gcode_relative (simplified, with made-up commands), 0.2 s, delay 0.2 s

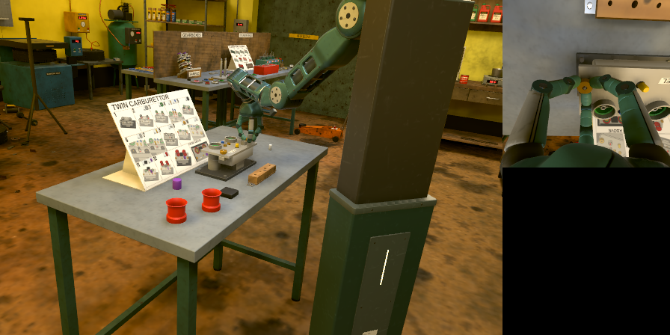R 584 91 107, 0 1 -100, -25 97 0, 18, tips 0 -19 152, 13 7 151, -15 9 152. Base. Camera -829 619 545, 87 -34 -35, -34 -94 7

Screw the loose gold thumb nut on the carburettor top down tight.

G91 G1 X0.2 Y0.8 Z0.1 A0.0 B0.1 C-14.9 S31.1
